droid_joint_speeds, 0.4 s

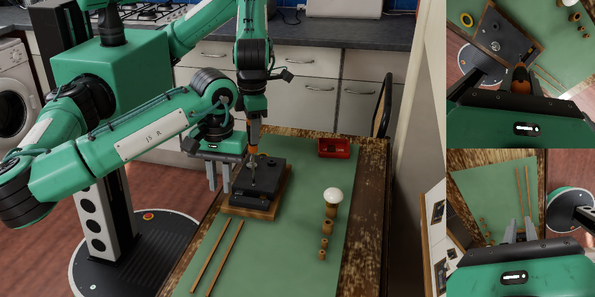R joints 101 66 -80 109 101 -107 -47, 518 -373 972, 1 0 -100, -100 -3 -1, 19. L joints 126 -4 -112 83 130 -74 103, 518 -142 965, 0 -1 -100, 49 -87 1, 31. Torso joints 473. Base. Camera 786 -1013 1469, -32 80 -51, 94 35 -5

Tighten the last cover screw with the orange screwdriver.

[-0.01, 0.00, 0.00, 0.00, -0.01, 0.01, 0.00, 0.83, 0.02, -0.03, -0.08, 0.01, 0.06, 0.07, 0.45, 1.00, 0.004, 0.000, 0.000, 0.000]
